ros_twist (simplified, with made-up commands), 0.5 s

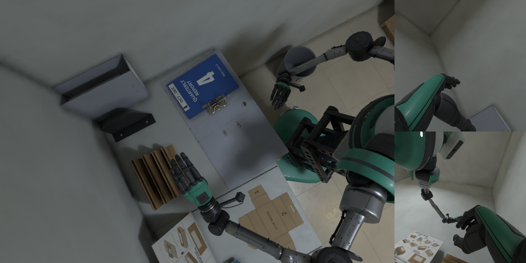R 363 88 912, -17 98 0, 0 0 100, 18, tips 16 32 123, 21 63 124, 4 68 125, -13 67 122, -27 69 109. L 526 527 1228, 90 -32 -30, -28 11 -95, 96, tips 15 12 123, 21 -105 124, 4 -106 126, -13 -107 122, -28 -105 102. Base. Camera 491 502 2008, 8 -9 -99, -79 -61 -1

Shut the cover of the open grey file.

right_twist: {linear: {x: 0.000, y: 0.000, z: -0.011}, angular: {x: 0.00, y: 0.00, z: 0.00}}
right_gripper: {position: 0.024}
right_thumb: {thumb_x: -0.002, thumb_y: -0.012, thumb_z: 0.005}
right_index: {index_x: 0.000, index_y: 0.008, index_z: 0.002}
right_middle: {middle_x: 0.000, middle_y: -0.002, middle_z: 0.001}
right_ring: {ring_x: 0.000, ring_y: 0.000, ring_z: 0.000}
right_little: {little_x: 0.000, little_y: 0.000, little_z: 0.000}
left_twist: {linear: {x: 0.001, y: -0.001, z: -0.012}, angular: {x: 0.00, y: 0.00, z: 0.00}}
left_gripper: {position: 0.096}
left_thumb: {thumb_x: 0.000, thumb_y: 0.000, thumb_z: 0.000}
left_index: {index_x: 0.000, index_y: 0.000, index_z: 0.000}
left_middle: {middle_x: 0.000, middle_y: 0.000, middle_z: 0.000}
left_ring: {ring_x: 0.000, ring_y: 0.000, ring_z: 0.000}
left_little: {little_x: 0.000, little_y: 0.000, little_z: 0.000}
cmd_vel: {linear: {x: 0.000, y: 0.000}, angular: {z: 0.000}}
